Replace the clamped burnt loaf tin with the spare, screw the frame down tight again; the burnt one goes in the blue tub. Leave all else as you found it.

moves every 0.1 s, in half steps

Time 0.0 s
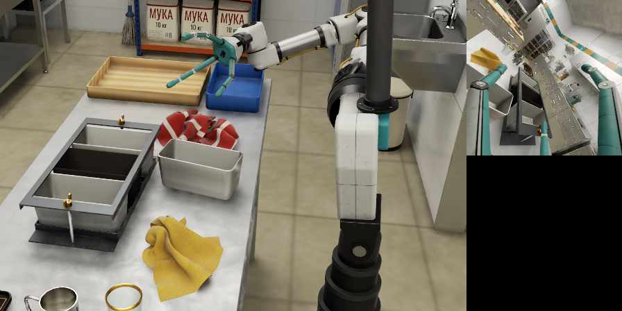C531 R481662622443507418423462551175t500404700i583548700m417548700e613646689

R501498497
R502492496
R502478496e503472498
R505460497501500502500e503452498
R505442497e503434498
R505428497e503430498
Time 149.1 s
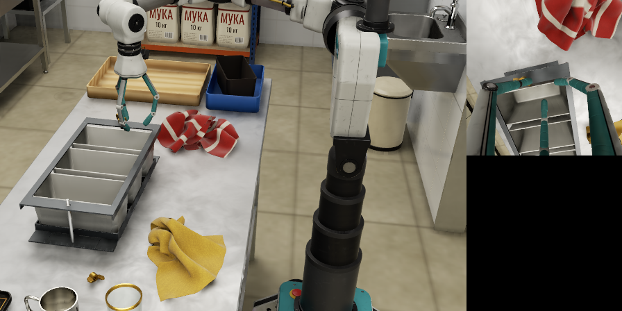C531 R441699620500600500563500422053t500465700i527516700m472516699e499620687

R456498480
R454498499t500504500
R459498522
R472498537t500498500
R492498546t500495500
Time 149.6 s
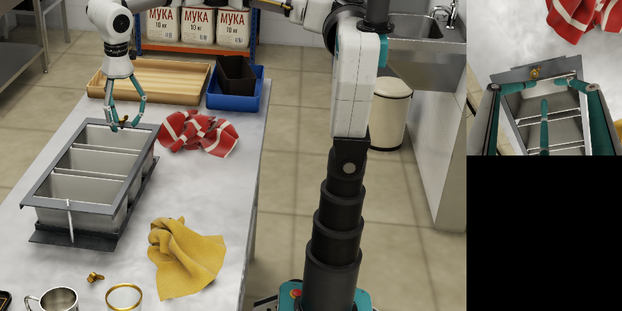C531 R433699620500600500563499422047t500474699i528516700m472516699e497621682

R510498548t500494501
R530498540t500493501
R542498525t500494501
R550498504t500495501e518490531
R548498486
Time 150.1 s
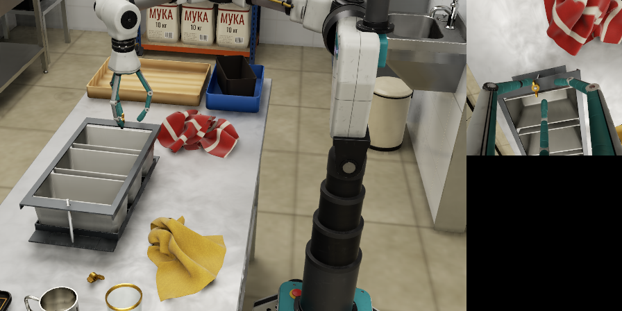C531 R438699627499600500563500422054t500464700i528516700m472516699e500621691

R539498465t500501500
R523500454t500503499
R502498448t500505499
R486498452t500506499
R469498463t500507499
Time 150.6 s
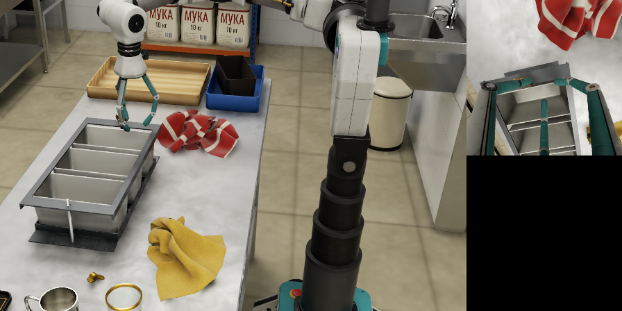C531 R441699620500600500563500422054t500464700i528516700m472516699e499619687

R457498478t500507499
R453498497
R456498517
R472498537t500498501
R490498547t500496501
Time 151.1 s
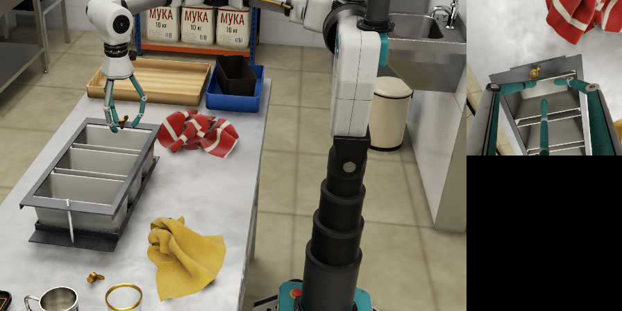C531 R433700620500600500563499422047t500474698i528516700m472516699e497621682

R510498548t500494501
R527498542t500493501
R542498525t500493501
R550498508
R548498486t500498500
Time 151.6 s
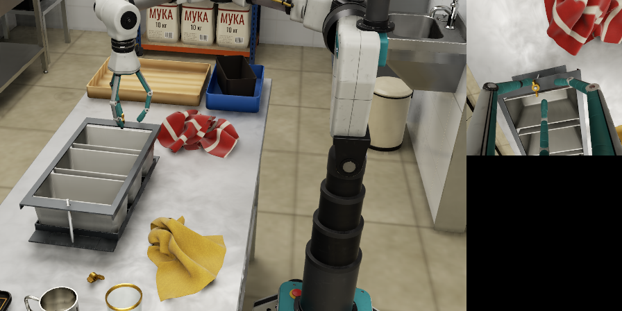C531 R437700627499600500563500422054t500464700i528516700m472516699e500620691

R540498467t500501500
R523498454t500503500
R507498448t500505499
R486498452t500506499
R470498460t500507499
